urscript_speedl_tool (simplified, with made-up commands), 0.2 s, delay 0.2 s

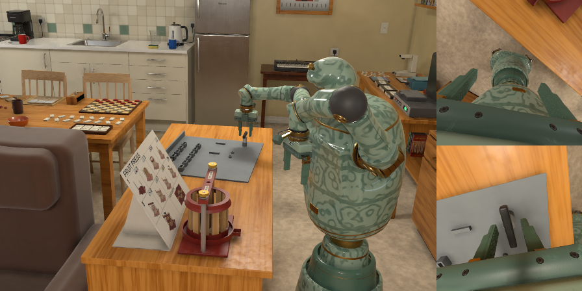R 151 757 2222, -1 100 0, 97 1 -23, 41. L 263 605 1382, 0 100 0, -32 0 95, 110. Base. Camera 832, 1 35 94, 100 -2 0

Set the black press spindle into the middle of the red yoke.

right: speedl(in_tool([0.000, -0.001, -0.002, 0.03, -0.03, 0.00]), a=5)
right: rq_move(252)
left: speedl(in_tool([0.000, 0.000, 0.000, 0.00, 0.00, 0.00]), a=5)
left: rq_move(0)
set_base([0.000, 0.000, 0.00])
